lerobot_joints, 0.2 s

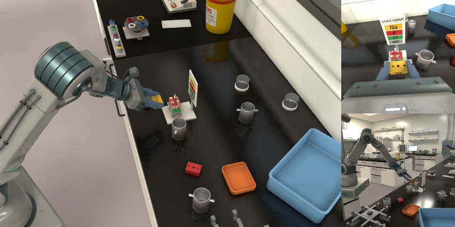R joints 26 40 48 122 -121 59 -46, 637 21 100, 76 -34 -56, -42 -91 -2, 45. Torso joints 499. Camera 95 -659 937, 46 52 -72, 74 -67 -1
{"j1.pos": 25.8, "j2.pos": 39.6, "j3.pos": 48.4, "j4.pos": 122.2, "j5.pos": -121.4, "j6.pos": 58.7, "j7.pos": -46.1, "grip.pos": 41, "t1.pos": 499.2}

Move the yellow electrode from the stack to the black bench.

{"j1.pos": 23.6, "j2.pos": 45.8, "j3.pos": 46.0, "j4.pos": 125.2, "j5.pos": -128.1, "j6.pos": 64.1, "j7.pos": -39.7, "grip.pos": 32, "t1.pos": 499.3}
